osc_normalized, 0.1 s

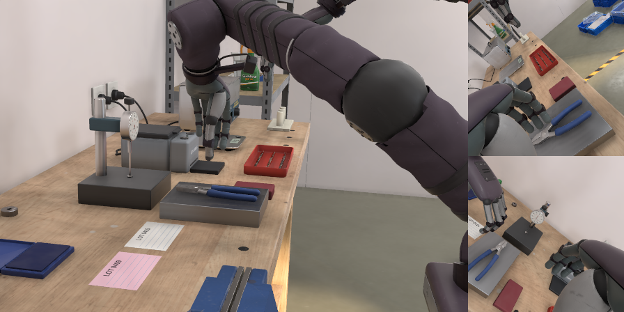R 473 -299 273, 0 0 -100, 100 0 0, 114, tips 15 -24 137, 21 109 141, 4 109 141, -13 110 136, -28 111 118. L 608 -79 158, 0 0 -100, 1 100 0, 70, tips 15 1 139, 21 -84 140, 4 -85 140, -13 -86 136, -27 -88 121. Camera 396 955 409, 16 -96 -24, -98 -18 3

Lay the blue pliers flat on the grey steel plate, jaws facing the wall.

[0.000, 0.000, 0.000, 0.000, 0.000, 0.000, -1.00, 0.000, 0.000, 0.000, 0.000, 0.000, 0.000, 0.000, 0.000, 0.000, 0.000, 0.000, 0.000, 0.000, 0.000, 0.000, 0.000, 0.000, 0.000, 0.000, 0.000, 0.000, -0.23, 0.000, 0.000, 0.000, 0.000, 0.000, 0.000, 0.000, 0.000, 0.000, 0.000, 0.000, 0.000, 0.000, 0.000, 0.000]
